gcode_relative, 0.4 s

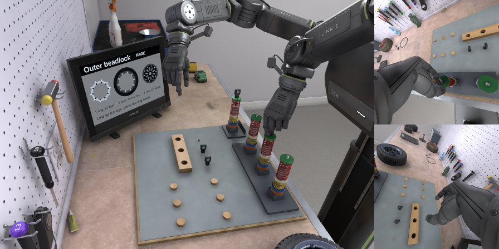R 595 -100 252, -16 9 -98, 49 87 0, 28, tips 13 11 104, 13 68 105, 5 36 62, -8 34 55, -18 33 50. L 372 38 191, -22 -17 -96, -76 -58 28, 16, tips 13 -20 104, 13 -59 106, 5 -37 62, -8 -34 55, -18 -33 50. Base. Camera 717 581 601, -16 -81 -57, -98 18 3

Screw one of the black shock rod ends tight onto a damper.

T1 G91 G1 X0.0 Y0.0 Z0.0 A0.0 B0.0 C0.0 S28.3
T2 G91 G1 X0.4 Y-0.3 Z0.5 A0.0 B0.0 C-0.4 S6.3
T2 M100 (thumb) -0.1 -5.7 0.0
T2 M100 (index) 0.1 6.7 0.1
